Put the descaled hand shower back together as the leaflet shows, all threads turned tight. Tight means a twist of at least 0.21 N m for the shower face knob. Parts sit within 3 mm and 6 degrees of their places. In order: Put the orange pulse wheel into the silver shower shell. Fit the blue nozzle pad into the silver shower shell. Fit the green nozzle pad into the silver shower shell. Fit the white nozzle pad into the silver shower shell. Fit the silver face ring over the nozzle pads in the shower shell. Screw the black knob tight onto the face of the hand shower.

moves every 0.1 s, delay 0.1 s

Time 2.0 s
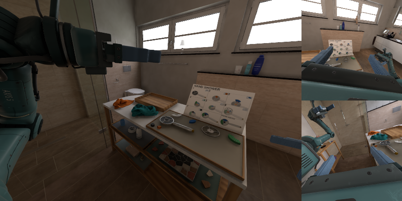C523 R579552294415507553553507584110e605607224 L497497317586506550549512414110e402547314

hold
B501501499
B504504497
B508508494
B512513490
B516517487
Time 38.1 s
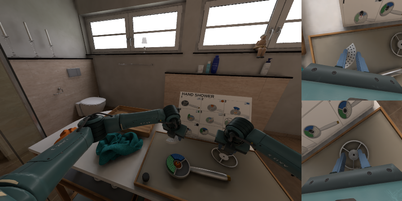C523 R595607343527590535579500439038e616573260 L538601358528589536580499440028e449559326

L505495444499485500500e517501499
L504501447500486500500e518501499
L504507453500489500500e519504498
L503509469499493500500e515508497
L502511483e507508498
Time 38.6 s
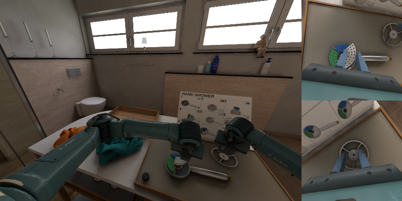C523 R595607343527590535579500439038e616572260 L540600331519589541592499461028e456559325

L501507493
hold
L500500500
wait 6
L500501500
L500503499
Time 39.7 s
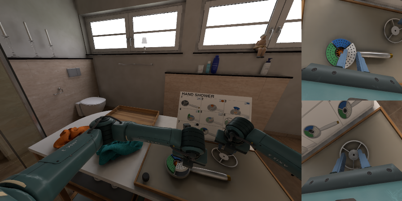C523 R595607343527590535579500439038e616572260 L540603328518589541593498462028e458561325

L501505499
L501505499501500500500
L500505499
L500505499
L500505500
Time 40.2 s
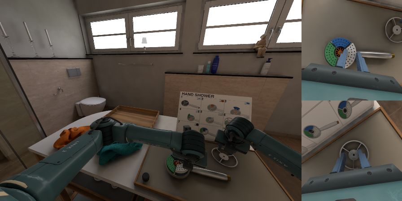C523 R595607343527590535579500439038e616572260 L541605327518589542593499462028e458562324

L500505500500499500500
L500505500
L500505500
L500506500
L500505500
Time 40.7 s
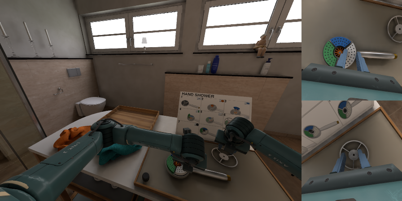C523 R595607343527590535579500439038e616572260 L541608328518589542593499463028e459563324

L500504500
hold
hold
hold
L500499500500500500510
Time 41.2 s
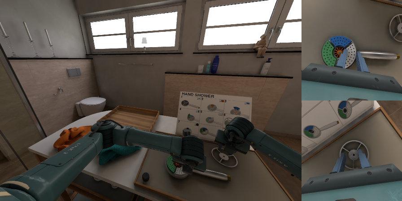C523 R595607343527590535579500439038e616572260 L541609328518589542593499463028e459564324

hold
hold
hold
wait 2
R500500500500501500514 L500493500
R500501500 L498484500
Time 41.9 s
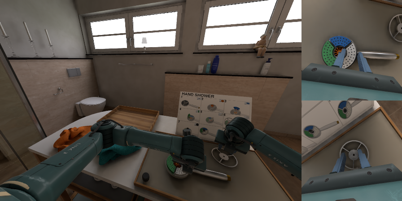C523 R595607343527590535579500438038e616572260 L541609328518589542593499463038e459564324

R501506499500499500500 L485474499499497498500
R501511498 L471469499498492496500
R500516499 L458471498496485493500
R500518499 L451477498494479491500
R500515499500499500500 L448482498493475489500
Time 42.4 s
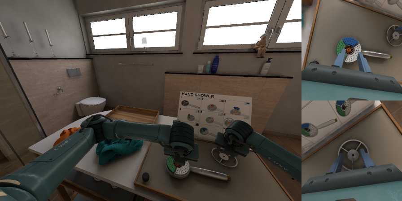C523 R595612343527590535579500439052e616575258 L527595327519589541597490479038e443560325

R501510500 L448484497493472488500e448493494
R501505500 L447486497493472488500e448487489
R500501500 L448488498493472489500e446492485
L449492498493475490500
L452495497494479491500
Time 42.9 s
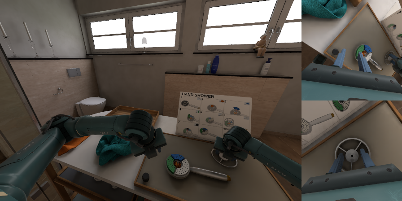C523 R595617343527590535580500439052e616576258 L501588325519590539592470525038e420558321

L464499498496487495500
L479503499498495499500
L491503500499499500500
hold
hold
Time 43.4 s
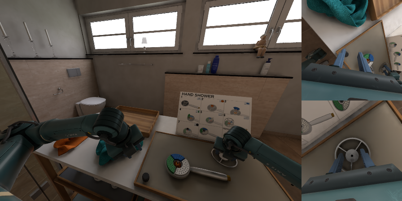C523 R595616343527590535580500439052e616576258 L485587324519591538582464545038e402557311

hold
R500500500500500500485
hold
hold
hold
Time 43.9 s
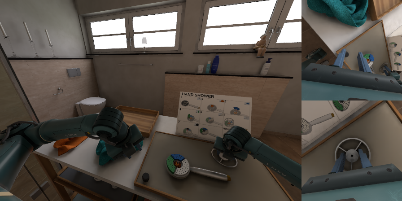C523 R595616343527590535580500439039e616576258 L485587325519591538582465545038e403557311

hold
R500500500500500500496
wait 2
R500492500
R497484500
R483476497500499500500
R466473493500496500500
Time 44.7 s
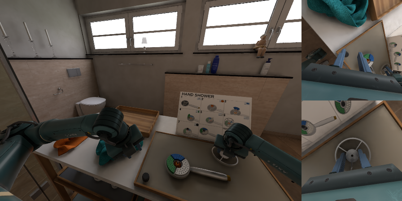C523 R594612342527590535580500440039e616575258 L485587325519591538582465545038e402557311

R452476491499492500500
R443483490499489500500
R440490489499487500500
R439493488499487501500
R439496488500486501500e481492521
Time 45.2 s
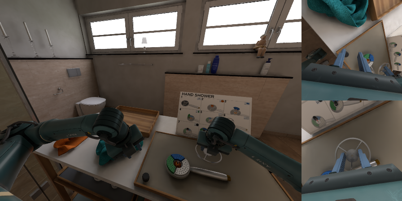C523 R566602337520590539589500455039e610573267 L485587325519591538582465545038e403557311

R439499489500486500500e479491522
R443503490500488500500e474497521
R449506491500491500500e476494519
R464508493501495500500e483494513
R480509496e490500506
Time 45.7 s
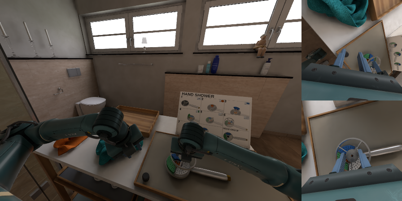C523 R535602332512590543597499475039e597570278 L485587325519591538582465545038e403557311

R492507498
hold
hold
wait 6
R500501500
R500503499
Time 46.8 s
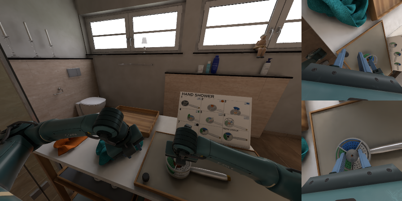C523 R532605331511590543597500475039e594570279 L485587325519591538582465545038e403557311

R500504499
R500504500
R500504500
R500505500
R500505500
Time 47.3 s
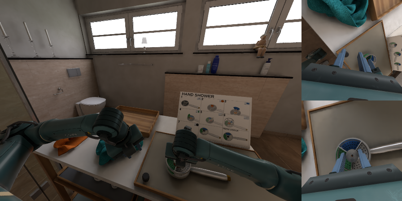C523 R532607330511590543597500475039e594572279 L485587325519591538582465545038e403557311

R500505500
R500505500
R500504500
R500503500
hold
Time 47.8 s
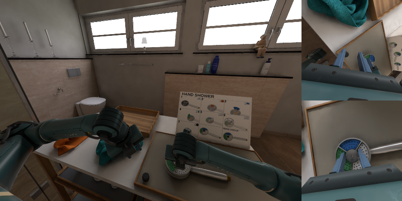C523 R532609331511590543597500475039e594573279 L485587325519591538582465545038e403557311

hold
R500500500500500501512
hold
hold
hold
hold
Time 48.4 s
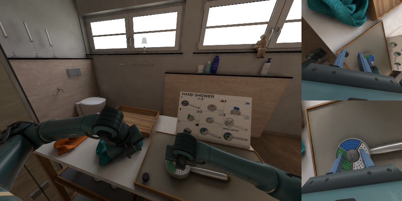C523 R532609331510590543597501475051e595573278 L485587325519591538582465545038e403557311

hold
R500492500 L500500500500500500503
R502483499500501500500 L501501500500499500500
R512478496499507505500 L504506498498498501500
R525478493497516510500 L508512495494497502500
R531485492494525515500e525491486 L514516492485492504500
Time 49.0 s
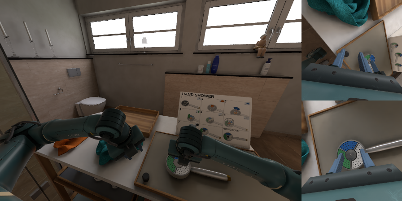C523 R538601329509591540593507464051e599571277 L487590324516592534581468549041e406559313

R530493491493531518500e524495484 L518520488477486507500e536506520
R529497492492534518500e522500483 L519527487475485509500e536503517
R528500491491535517500e520498483 L516531489479488509500e529505512
R527501492490536515500e518499483 L510528493488493505500e516508505
R527502491489536514500 L504521497
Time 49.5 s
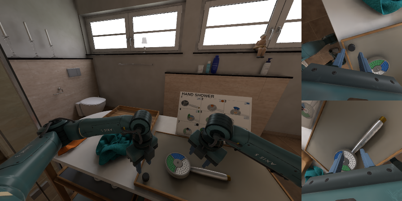C523 R552599325499597525554521419051e609569269 L495602318500600501571499571041e420561320

R527503491489536513500e514502484 L501511500
R528504491488536512500e517494483 L500503500
R530504492488535510500
R529506492488531507500
R523509493492520504500
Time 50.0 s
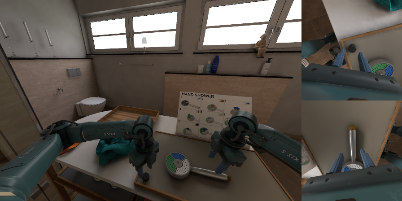C523 R569601320487599505483503402051e618569259 L495606318500600500570500571041e421563320

R516509495496508502500
R508506498499502501500
hold
hold
hold
L501506500
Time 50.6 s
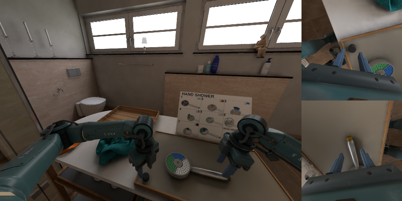C523 R573604318485599503475499403051e620569255 L495606318500600500570500571041e421563320

L501512500500499500500
L501517500
L501518500
L501515500
L500510500
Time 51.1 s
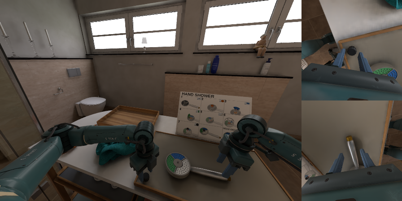C523 R573604318485599503475499403051e620569255 L496613318500600500569500572041e421566319

hold
hold
L500500501
hold
L500500500500500500486
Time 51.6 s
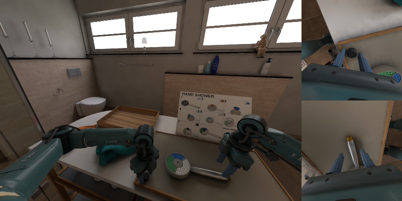C523 R573604318485599503475499403051e620569256 L496615318500600500569500572041e421568319

hold
hold
hold
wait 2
R500507500500500500503 L500491500
R500515500 L503482501500499500500
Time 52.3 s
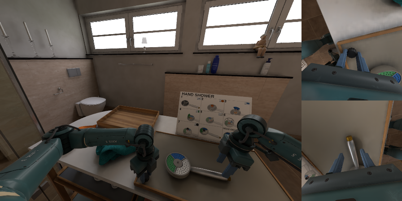C523 R573604318485599503475499403051e620569256 L496615318500600500569500572029e421568319

R501521500 L517473506500497500500
R501522500 L533468511500494500500
R500519500 L547473515500488500500
R500512500 L555483517500484500500
L557494517500484500500
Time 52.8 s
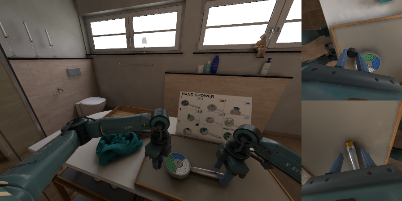C523 R573614318485599503475499403054e620573254 L512601323500600499559500581029e435562324

R500501500 L552502516500486500500
R500500500 L536508512500491499500
L520511507
L508509503
L502504501501500500500
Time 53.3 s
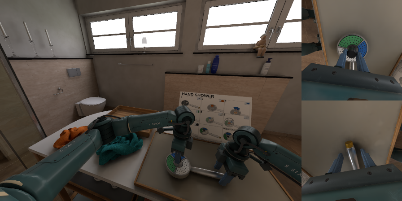C523 R573615318485599503475499403054e620574253 L532603329501600498545501590029e458562325

hold
hold
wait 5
R500500500500500500469
hold
hold
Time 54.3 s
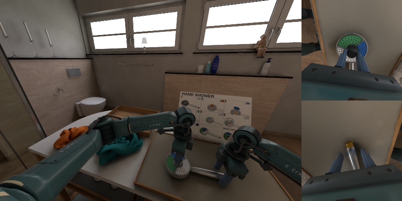C523 R573615318485599503475499403049e620574253 L532604329501600499545501590029e458562325

hold
hold
hold
hold
R500500500500500500496
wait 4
L500501500
L501502500
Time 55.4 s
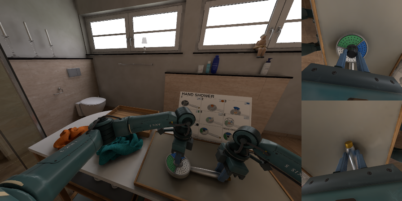C523 R573615318485599503475499403026e620574253 L532604329501600499545501590029e458562325

L501504500
L501505500
L500505500
L500504500
L500504500
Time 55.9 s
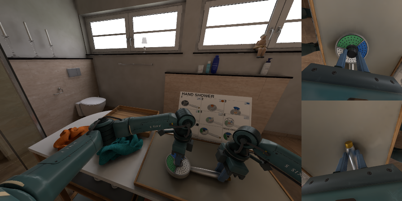C523 R573615318485599503475499403026e620574253 L532606329501600499545500590029e458562324

hold
hold
L500500500500502500500
L500501500500514499500
L500502500500527499500
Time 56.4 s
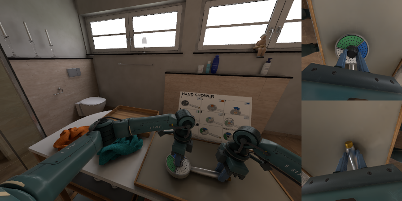C523 R573615318485599503475499403026e620574253 L532606329501600499548501588029e458563324

L500503500500538500500
L500503500500545500500
L500502500500547499500
L500502500500548499500
L500502500500548500500
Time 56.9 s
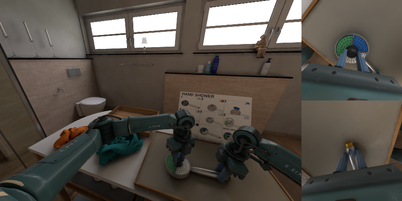C523 R573615318485599503475499403026e620574253 L532607329501600499598499521029e457561325

L501502500500548499500
L501502500500548499500
L501502500500548499500
L501502500500548499500
L501502500500548499500
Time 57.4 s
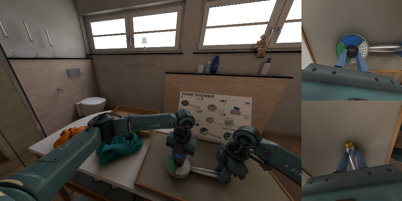C523 R573615318485599503475499403026e620574253 L532607329500600499583499444029e457559325

L501502500500549499500
L501501500500549499500
L501501500500548498500
L501502500500548498500
L501502500500548499500
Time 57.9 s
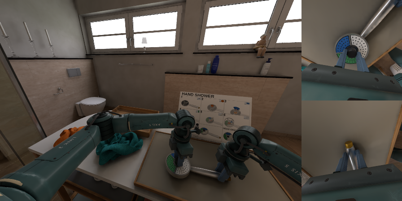C523 R573615318485599503475499403026e620574253 L532607329501600499499499400029e457557325

L501502500500548500500
L501502500500548499500
L501502500500548499500
L501502500500540499500
L501501500500527500500
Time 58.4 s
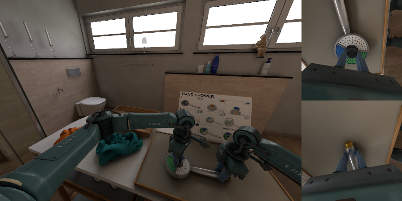C523 R573615318485599503475499403026e620574253 L532607330501600499424500435029e457555326

L501501500500519500500
L501502500500516499500
L501502500500516499500
L501502500500516500500
L501501500500515500500
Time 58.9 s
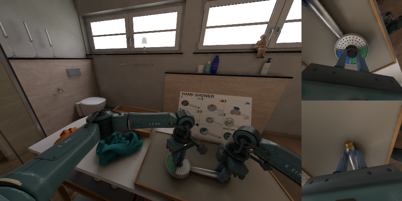C523 R573615318485599503475499403026e620574253 L532607330500600499407500462029e457555326

L501502499500515499500
L500502499500516499500
L500502500500516500500
L500502500500516500500
L500502500500516500500
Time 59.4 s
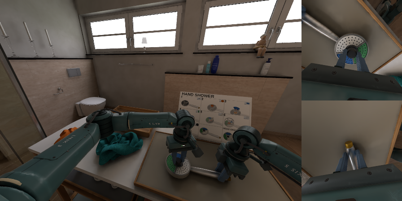C523 R573615318485599503475499403026e620574253 L532607330501600499400501490029e457554326

L500502499500516500500
L500502499500516500500
L500502499500524500500
L500502499500537500500
L500502500500545500500
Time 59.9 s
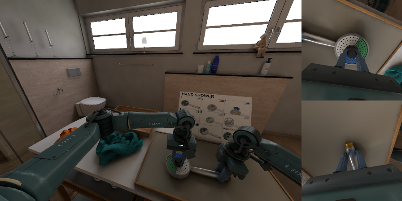C523 R573615318485599503475499403026e620574253 L532607330501600499403501526029e457554326

L500502500500548500500
L500502500500546499500
L500502500499533499500
L500502500500519500500
L500502500500512500500
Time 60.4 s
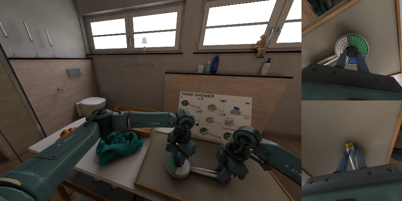C523 R573615318485599503475499403026e620574253 L532607330501600499448501585029e457553326

L500502500500511500500
L500502500500511500500
L500502500500510500500
L500502500500506500500
hold
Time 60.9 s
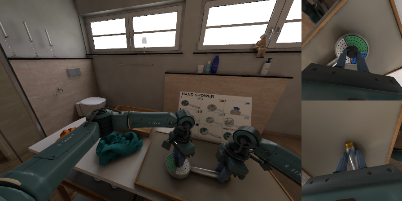C523 R573615318485599503475499403026e620574253 L532607330501600499463501593029e457553326

hold
L500500500
hold
hold
hold
L500500500500500500509
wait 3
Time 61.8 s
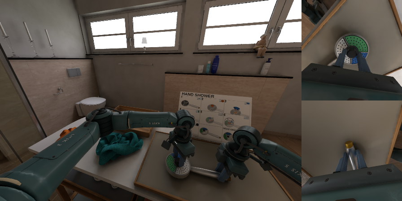C523 R573615318485599503475499403026e620574253 L532607329501600499464501593038e457553326

L500500500500499500500
L500501500500489500500
L500502500500475500500
L500502500500460500500
L500500500500449501500
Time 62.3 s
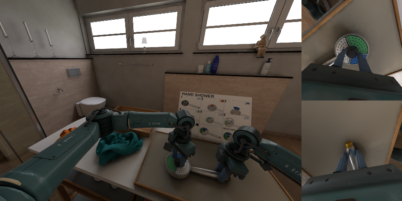C523 R573615318485599503475499403026e620574253 L532607329501600499447501585038e457553326

L500500500499444501500
L500500500500443500500
L500500500500443500500
L500500500500443500500
L500500500500443501500
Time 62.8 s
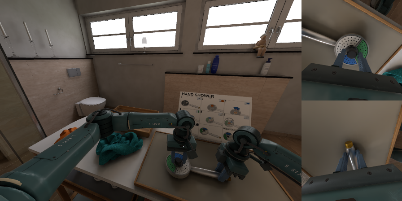C523 R573615318485599503475499403026e620574253 L532607329501600499400501500038e457554326

L500500500500443501500
L500500499500443500500
L500500500500443500500
L500500500499443500500
L500500500500443500500
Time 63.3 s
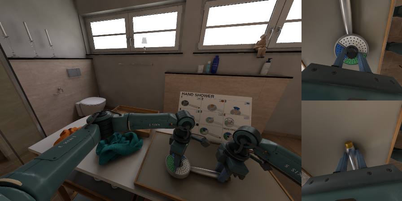C523 R573615318485599503475499403026e620574253 L532607329501600499462499407038e457556326

L500500500500443501500
L500500500500443501500
L500501500500443501500
L500500500500443500500
L500500500500443500500
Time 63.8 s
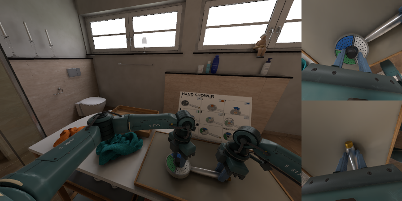C523 R573615318485599503475499403026e620574253 L532607329500600499554499416038e457557325

L500500500500443500500
L500500500500443501500
L500500500500443501500
L500500500500443500500
L500500500500443500500
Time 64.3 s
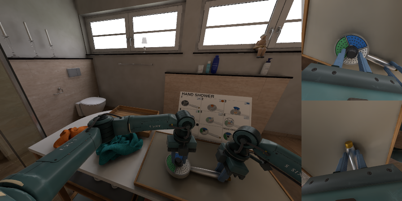C523 R573615318485599503475499403026e620574253 L532607329501600499600499508038e457560325

L500500500499450501500
L500500500499461500500
L500500500500476500500
hold
hold
